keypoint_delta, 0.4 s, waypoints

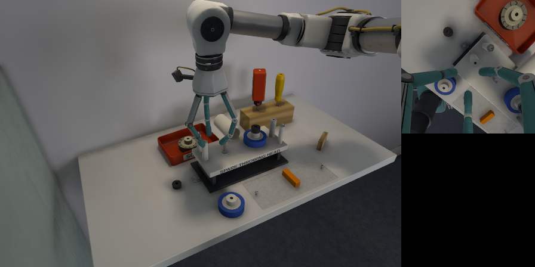R 9 428 574, 0 100 1, 78 -1 63, 44, tips 0 -28 199, 25 14 200, -24 14 199. Base. Camera 586, -3 58 81, 100 4 0

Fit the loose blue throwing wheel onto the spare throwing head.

R542542413499499510504500487t500500500i499500500m500500500 B500500500
